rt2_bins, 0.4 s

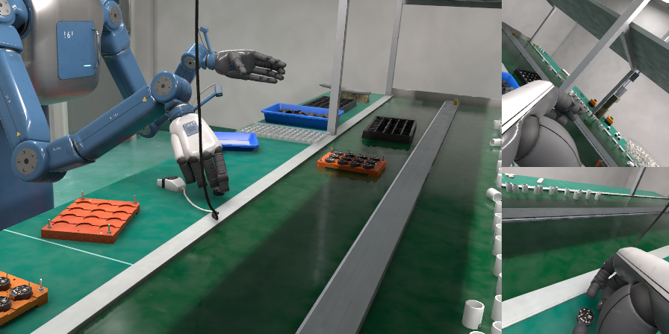R 862 -293 766, 26 23 -94, 66 -75 0, 28, tips 23 32 155, 24 101 156, 9 62 105, -14 57 94, -31 55 85. L 711 300 995, 85 -49 -19, -51 -86 -7, 136, tips 21 15 175, 30 -148 177, 6 -149 178, -18 -150 173, -40 -147 146. Camera 1416 -1419 1196, -37 88 -28, 91 40 5

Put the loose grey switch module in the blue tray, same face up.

0 128 128 113 128 128 128 203 128 128 128 128 128 128 128 128 128 128 128 128 128 128 128 128 128 128 128 128 128 0 128 128 128 128 128 128 128 128 128 128 128 128 128 128 128
